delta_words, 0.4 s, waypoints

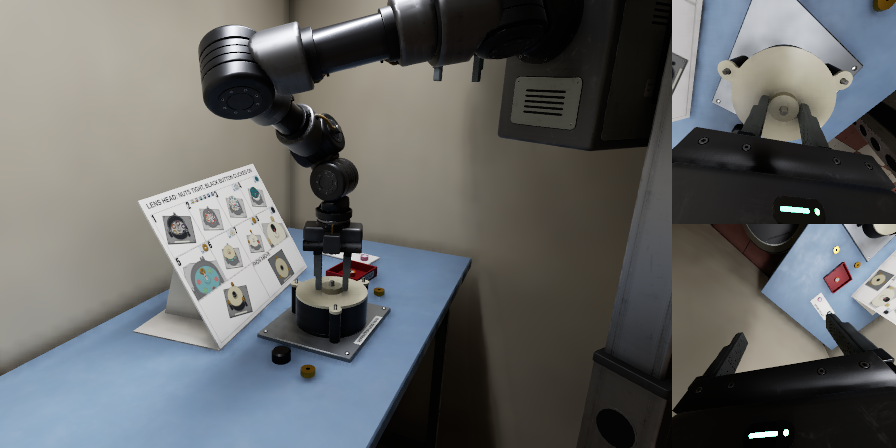R 289 -9 1198, 0 100 0, -88 0 -48, 110. L 1 388 871, 0 100 0, 100 0 -5, 41. Base. Camera 479, 1 29 96, 100 -2 0

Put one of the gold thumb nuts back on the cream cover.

R right 0 tipaway 0 L up 5 tipaway 0 open 9 B500500500
